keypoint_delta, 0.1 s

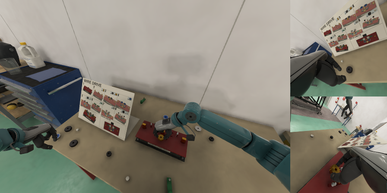R 84 500 303, 0 100 0, -97 0 24, 14, tips 16 26 124, 16 66 125, 7 45 63. L -409 438 236, 1 100 0, 11 0 -99, 9, tips 15 -29 125, 16 -64 126, 6 -43 74. Base. Camera 601, 0 61 79, 100 0 0

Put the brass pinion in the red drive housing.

R500502500486500504514500497t501519495i502481494m500500500 L500500500500500495500500504t500501500i499501500m500500500
